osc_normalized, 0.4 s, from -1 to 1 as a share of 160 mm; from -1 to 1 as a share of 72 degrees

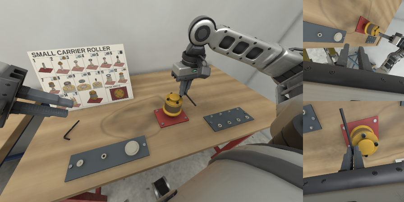R 342 -298 159, 0 0 -100, 17 99 0, 4. L 353 78 240, 1 -71 -71, 0 -71 71, 23. Base. Camera 113 -37 422, 64 -32 -70, -45 -89 0

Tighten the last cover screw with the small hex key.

[0.027, 0.036, -0.001, -0.003, 0.000, -0.678, 1.00, 0.000, 0.000, 0.000, 0.000, 0.000, 0.000, 0.59, 0.000, 0.000, 0.000]
